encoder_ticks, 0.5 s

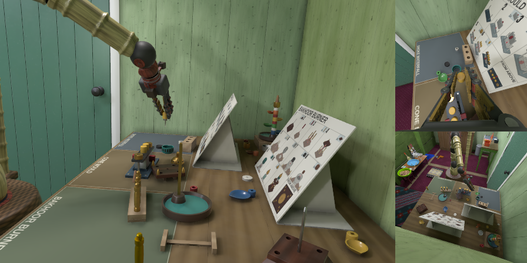R joints -25 -6 27 100 53 41 95, 508 383 205, 18 66 -73, 96 -27 -1, 22. Torso joints 39. Base. Camera 658 -678 374, -2 97 -22, 100 3 6
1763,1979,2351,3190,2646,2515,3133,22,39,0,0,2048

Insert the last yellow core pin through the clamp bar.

1911,1889,2391,3286,2666,2643,2924,12,39,0,0,2048
